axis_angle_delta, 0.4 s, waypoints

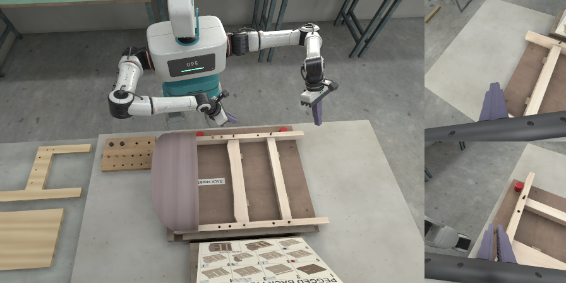R 322 156 951, -9 60 -80, 99 13 -1, 8. L 483 476 1060, 45 22 -87, 45 -89 1, 0. Base. Camera 924 -89 1911, -47 11 -88, 23 97 0

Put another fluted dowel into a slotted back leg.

right position: 5.3 9.6 -2.0; rotation: 0.25 -0.08 -0.96 2.1; gripper: 0.0
left position: -0.1 0.0 -0.1; rotation: -0.35 0.69 -0.63 0.2; gripper: 0.0
base: 0.0 0.0 0.0
